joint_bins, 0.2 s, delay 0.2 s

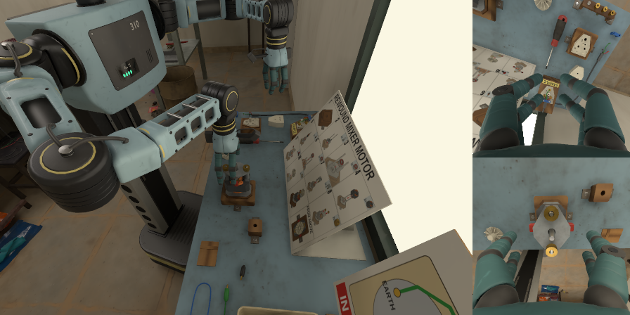R joints 73 34 -89 110 -107 87 -28, 405 -76 149, 0 0 -100, 25 -97 0, 104, tips 19 -59 131, 19 61 132, -19 60 132, -19 -61 132. L joints 84 56 -81 107 88 -94 -6, 463 229 250, 0 -1 -100, -55 84 0, 24, tips 19 20 131, 19 -20 131, -19 -20 131, -19 21 131. Torso joints 778. Base. Camera 611 -478 619, -29 65 -70, 94 34 -7

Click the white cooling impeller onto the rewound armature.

133 106 127 128 132 132 100 161 128 134 123 128 122 128 128 123 126 128 133 127 128 128 128 128 128 128 128 55 128 128 128 128 128 128 128 128 128 128 128 128 128 128 128 128
